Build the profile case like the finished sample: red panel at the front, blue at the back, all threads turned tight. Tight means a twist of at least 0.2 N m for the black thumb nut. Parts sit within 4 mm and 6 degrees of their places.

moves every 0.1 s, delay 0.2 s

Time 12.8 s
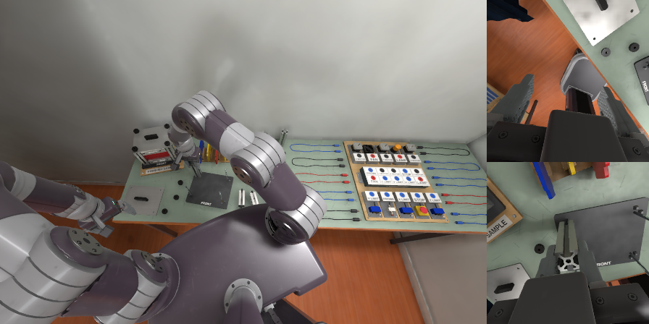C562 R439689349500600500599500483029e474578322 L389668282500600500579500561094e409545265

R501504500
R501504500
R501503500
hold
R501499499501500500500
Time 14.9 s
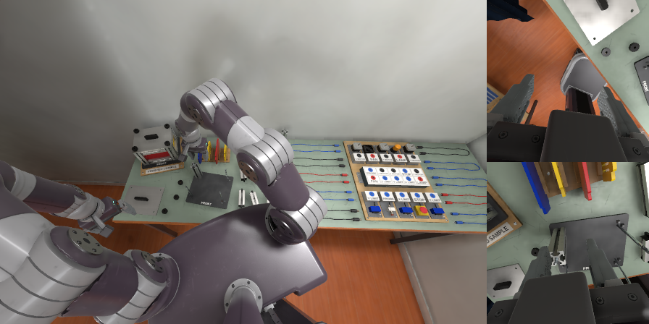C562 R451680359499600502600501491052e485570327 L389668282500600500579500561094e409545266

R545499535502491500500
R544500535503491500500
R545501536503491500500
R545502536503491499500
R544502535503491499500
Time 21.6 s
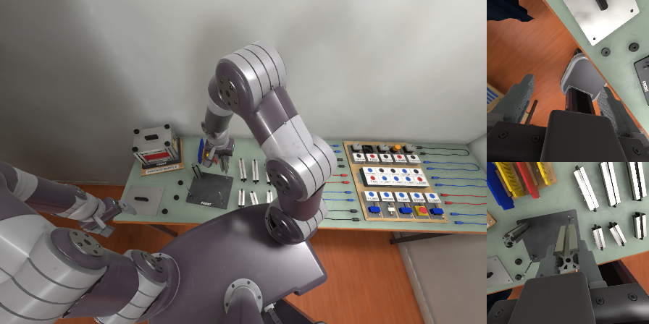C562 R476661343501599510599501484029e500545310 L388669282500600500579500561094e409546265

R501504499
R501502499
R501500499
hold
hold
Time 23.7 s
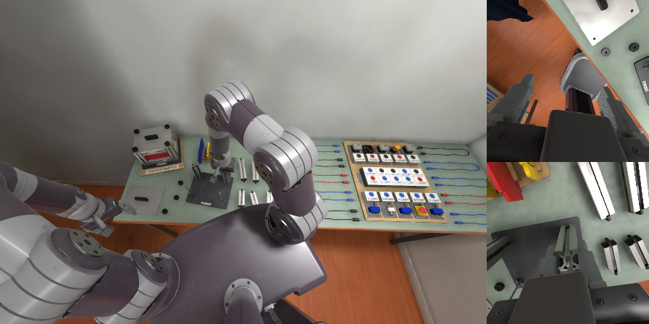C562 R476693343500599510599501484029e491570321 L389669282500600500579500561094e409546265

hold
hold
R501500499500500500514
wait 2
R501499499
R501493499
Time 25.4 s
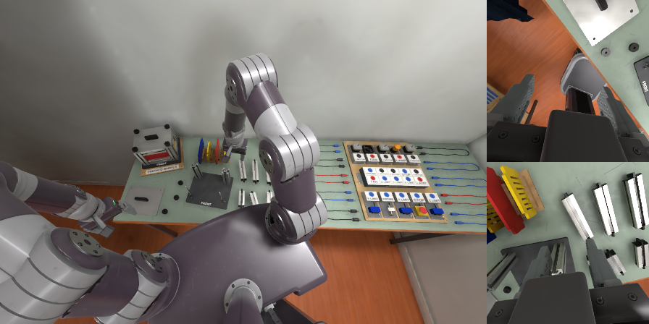C562 R492680362500600506598501481051e505560331 L389669282500600500579500561094e409546265

R536500539
R535501540499502500500
R535502540499502500500
R536503540498502500500
R535504538
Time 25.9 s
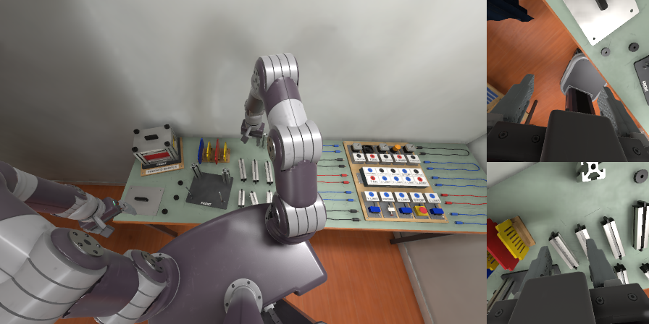C562 R508681381499600503597501478051e516565340 L388669282500600500579500561094e409546265

R531505534499501499500
R524506526
R516506516
R507503507
hold
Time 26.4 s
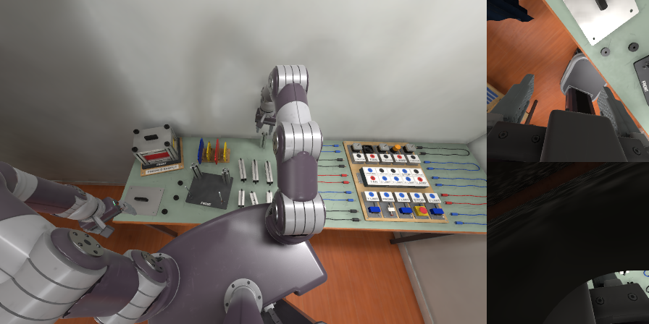C562 R523684398500600499597500476051e527578349 L388669281500600500579500561094e409546265

hold
R500499499500501500500
hold
hold
R500506499
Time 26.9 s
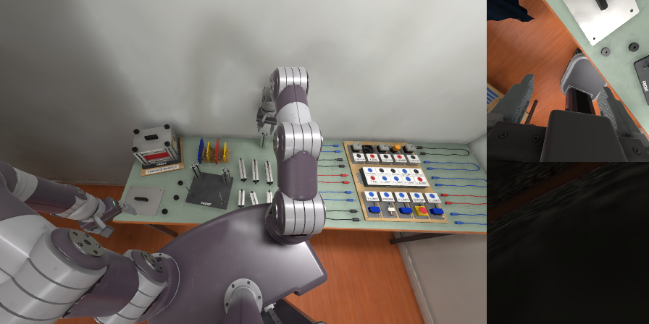C562 R524684399500600500597500475051e527579349 L388669282500600500579500561094e409546265

R500513499
R500520498
R500522499
R500520499
R500514499
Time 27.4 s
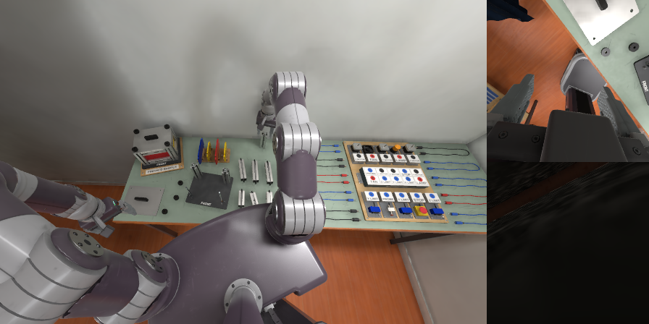C562 R524692399500600500597500475051e527585351 L388669282500600500579500561094e409546265

R500507499
hold
hold
R501498499500500500469
hold
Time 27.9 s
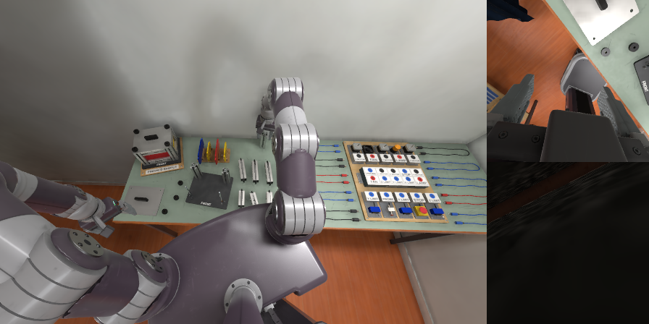C562 R524696399500600500597500475051e527588352 L388669281500600500579500561094e409546265

R500499499
hold
hold
hold
R500488498
R497476497
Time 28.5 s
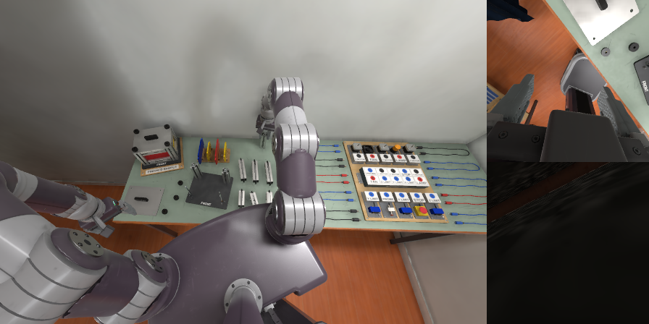C562 R524696399500600500597500475029e527588352 L388669282500600500579500561094e409546265

R490465491
R481461483500499500500
R473462476
R467467471
R465473469499499500500
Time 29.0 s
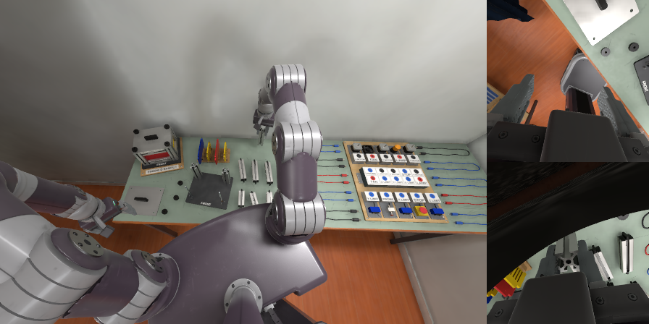C562 R516680393500600501597500476029e523572345 L388669281500600500579500561094e409546265

R464476469
R462479467499499500500
R462481466
R462483466499499501500
R461484466500498501500
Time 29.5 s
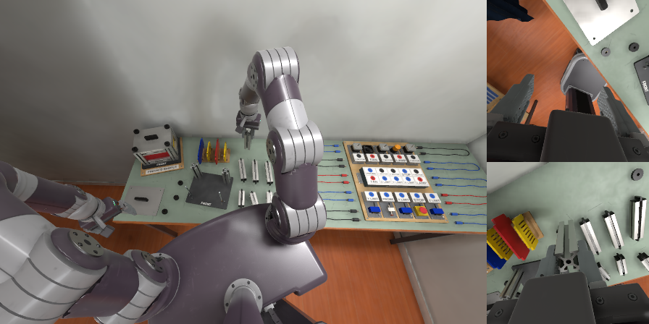C562 R500669378501600500597499477029e514560336 L388669282500600500579500561094e409546265

R461485467
R461486466499499500500
R460487466
R460489466499499501500
R461490466
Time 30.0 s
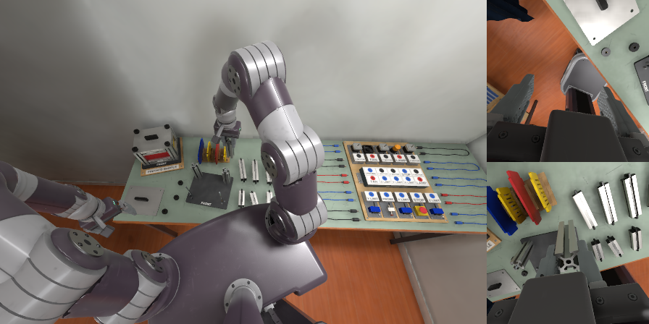C562 R479661360501600500598499480029e504551324 L389669282500600500579500561094e409546265

R461491465499499500500
R460491466500499500500
R460492466500499501500
R460494465499499501500
R460496465499499501500
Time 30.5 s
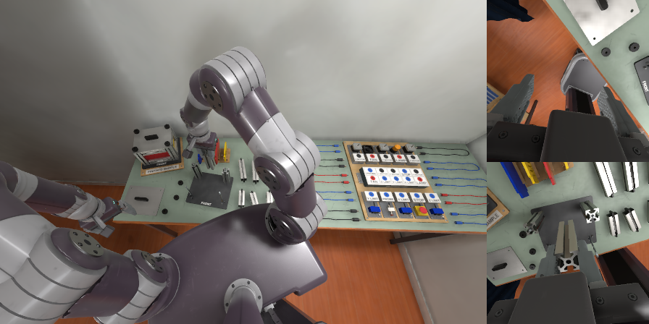C562 R457657341501600501598499482029e492548310 L389669282500600500579500561094e409546265

R460499466499498501500
R463502468
R471507474
R480509482
R491506491
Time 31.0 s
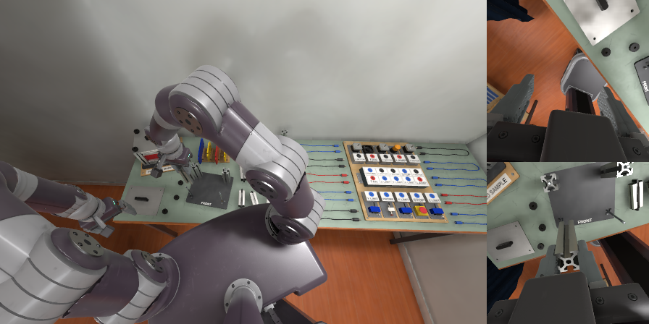C562 R439657325500600500599499484029e483550303 L389669282500600500579500561094e409546266

R498502497
hold
hold
hold
hold
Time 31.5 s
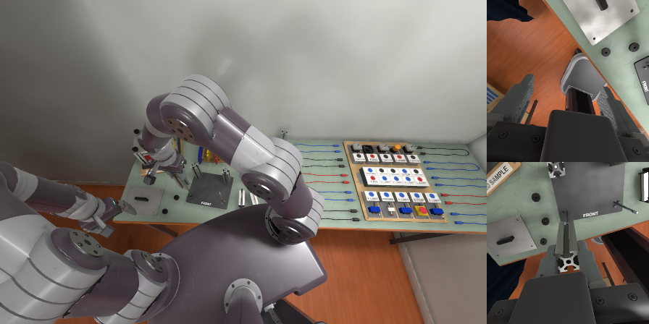C562 R435659322500600499599500484029e479553301 L389669282500600500579500561094e409546266

R501500499
R501501499
R502502499
R502503500
R502504500
R501503499
R501503499501500500500
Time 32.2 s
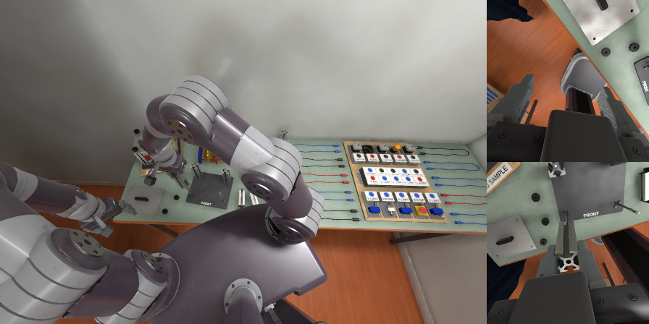C562 R435661322500600499599500484029e479554302 L389669282500600500579500561094e409546266

R501503499
R502502499500500500500
hold
R502500500
hold
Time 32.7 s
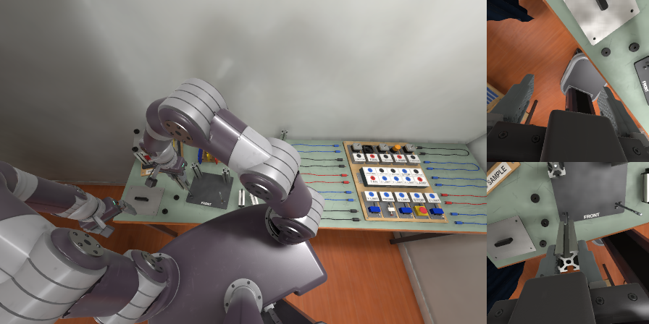C561 R435663322500600500599500484029e478555302 L389669282500600500579500561094e409546266

hold
hold
hold
R502498500
hold
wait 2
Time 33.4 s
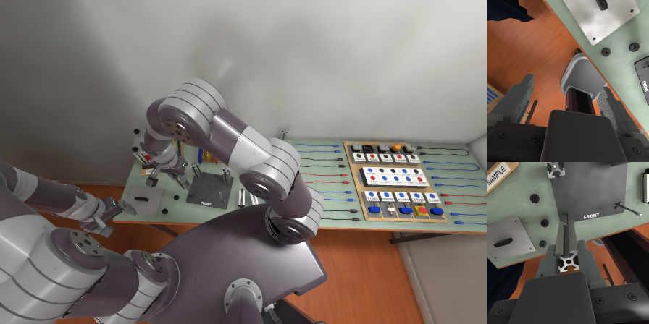C562 R435663322500600500599500484029e478555302 L389669282500600500579500561094e409546266

R501508499
R501519499
R501531500
R502538500
R502540500
R502538499
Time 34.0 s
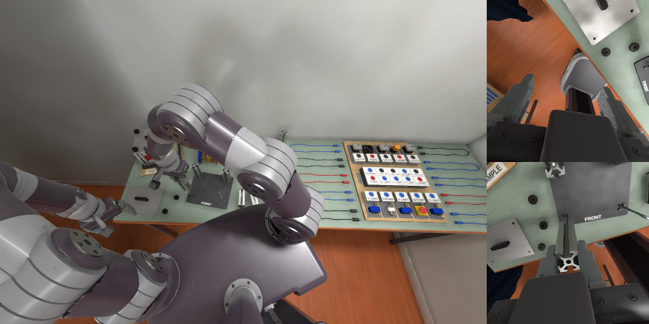C561 R435673322500600499599500484029e473563305 L389669282500600500579500561094e409546266

R502531499
R502523499
R502514500
R502508499
R502505499
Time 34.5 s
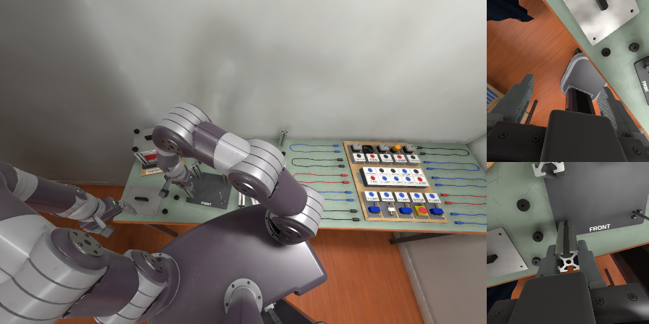C562 R435689322500600500599500484029e468573307 L389669282500600500579500561094e410546265

R502505499
R502504500
R502503500
hold
hold
